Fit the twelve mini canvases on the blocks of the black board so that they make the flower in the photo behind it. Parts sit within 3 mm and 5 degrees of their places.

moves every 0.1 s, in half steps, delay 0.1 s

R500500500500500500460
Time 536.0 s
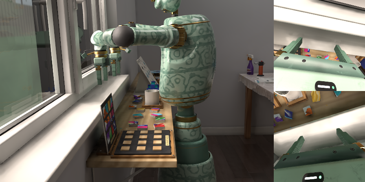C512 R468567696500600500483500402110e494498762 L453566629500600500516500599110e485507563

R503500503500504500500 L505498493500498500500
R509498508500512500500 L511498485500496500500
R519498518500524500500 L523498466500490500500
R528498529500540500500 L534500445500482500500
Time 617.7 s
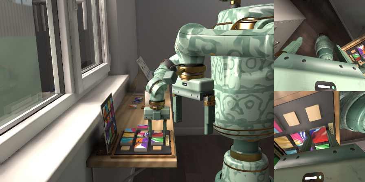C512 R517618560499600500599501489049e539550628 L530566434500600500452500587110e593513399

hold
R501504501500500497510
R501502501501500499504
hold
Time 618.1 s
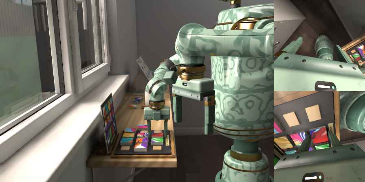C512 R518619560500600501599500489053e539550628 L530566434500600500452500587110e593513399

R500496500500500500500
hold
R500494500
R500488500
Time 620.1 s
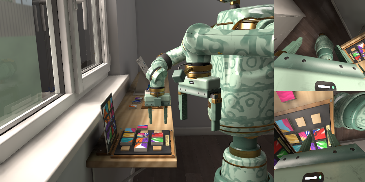C512 R519605569501600500600499493053e534544639 L537566443500600500447500585110e603513412

B494450527
B494447528
B494444529
B494445529
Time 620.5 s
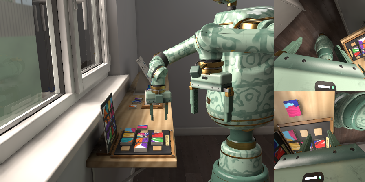C512 R522605584501600500600499502053e530544655 L550566460500600500440500580110e618513434

B494445529
B494449527
B494452525
B495459522
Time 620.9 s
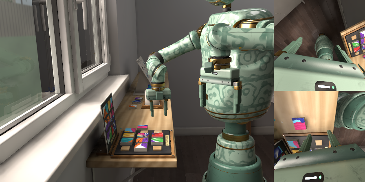C512 R523605599501600500599499510053e525544670 L561565478500600500434500575110e631513458

B496466518
B497474514
B498483509
B499492504
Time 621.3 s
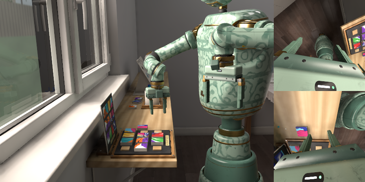C512 R522605607501600500599499515053e522544678 L566565488500600500431500572110e637513471

hold
hold
hold
hold
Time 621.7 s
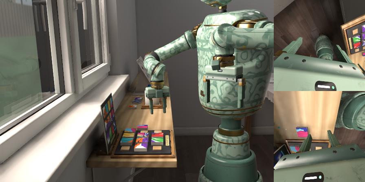C512 R522605607501600500599499515053e522544679 L567566488500600500431500572110e637513471

R501486513500502500509
R497470527500506500500
R494454551500510500500
R494448575500514500500
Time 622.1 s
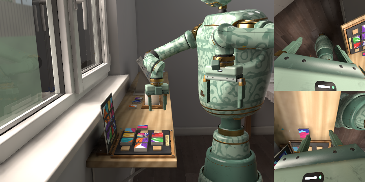C512 R522599613501600500599499511062e522540685 L566566488500600500431500572110e637513471

R493462600500518500500
R489480617500522500500
R490494627501522499500
R490500627501522499500
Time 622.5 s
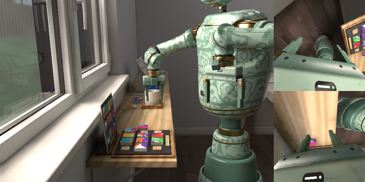C512 R520594637500600500600500495062e531535708 L566566488500600500431500572110e637513471

R490502624500522500500
R488500628501524501500
R488500628503522500500
R489500625501522499500
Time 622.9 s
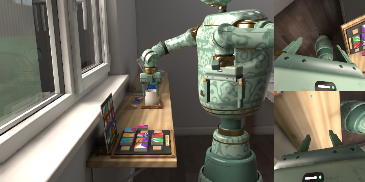C512 R517594664500600500598500479062e549528727 L567566488500600500431500572110e637513471

R489500623500522500500
R489500625500522500500
R489500625500522500500
R490500624500522500500
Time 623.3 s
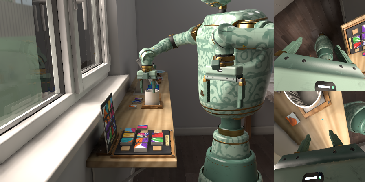C512 R514594691500600499593499463062e565519738 L567566488500600500431500572110e637513471

R489500625503524500500
R490500624503524500500
R489500625500522500500
R490500624500522500500
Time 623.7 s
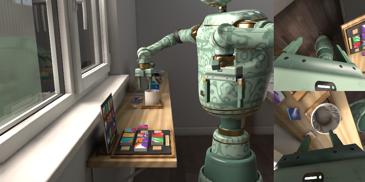C512 R512594718500600499585499447062e574512741 L567566488500600500431500572110e637513471

R489500614501520501500
R490502600501520501500
R493518576500516500500
R496536552501510499500
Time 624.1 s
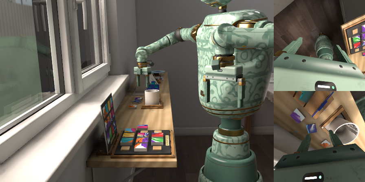C512 R510595740500600499576499436062e576511741 L567566488500600500431500572110e637513471

R498540528503506500500
R498534510
R501518501
hold
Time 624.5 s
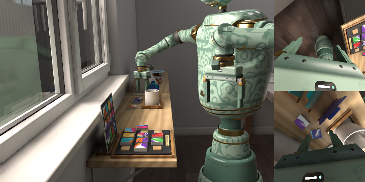C512 R509602744500600500575500434062e573514740 L567566488500600500431500572110e637513471

hold
R499500499
R497500500
R489506499
R479514500
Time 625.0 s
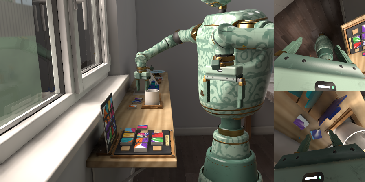C512 R509603744500600500575500434062e572515740 L567566488500600500431500572110e637513471

R469536501
R464552502497500500500
R476550500
R492534500
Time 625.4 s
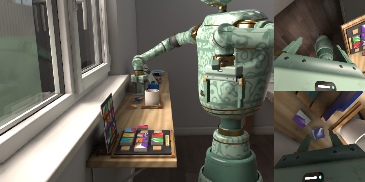C512 R502611744500600499575499434062e565523737 L566566488500600500431500572110e637513471

R500518500
hold
hold
hold
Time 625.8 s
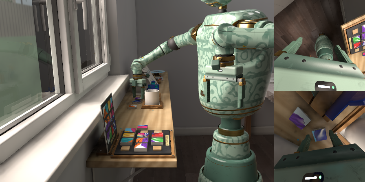C512 R502614744500600499575499434062e564524736 L566566488500600500431500572110e637513471

R500506500
R500516500
R500526500
R500530500
R501524501
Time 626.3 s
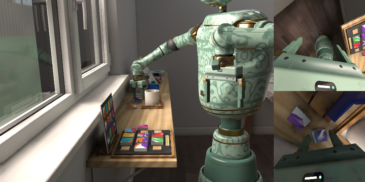C512 R502619744500600499575499434062e562527735 L567566488500600500431500572110e637513471

R500514500500500500481
R500506500
hold
hold
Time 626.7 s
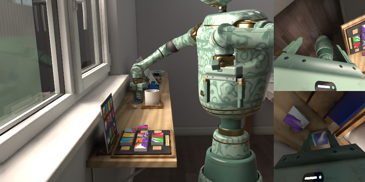C512 R502621744500600499575499434050e562528735 L567566488500600500431500572110e637513471

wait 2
R500488503501500501490
R500470500
R501444489500492500500
R503422473500482500500
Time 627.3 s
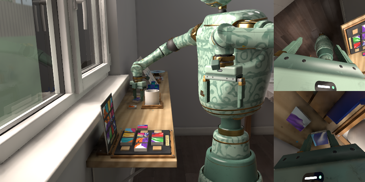C512 R502615743500600500576500435050e564524736 L566566488500600500431500572110e637513471

R506406449500464500500
R508404425500448500500
R510412403501436499500
R511428389501428499500
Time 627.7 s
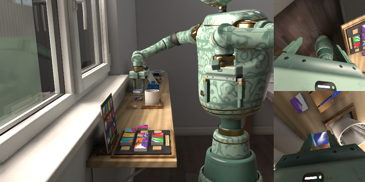C512 R503596728499600501594501466050e570516739 L567566488500600500431500572110e637513471

R513454379499424499500
R511478375499422499500
R510492373499422499500
R512498372500422500500
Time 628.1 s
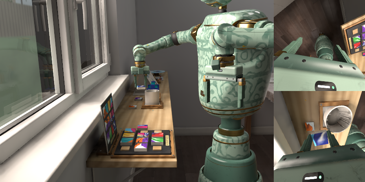C512 R506590702500600500598500522050e565518738 L567566488500600500431500572110e637513471

R513500376500424500500
R513500376500424500500e437526468
R513500376499424501500e433526461
R511498375499424501500
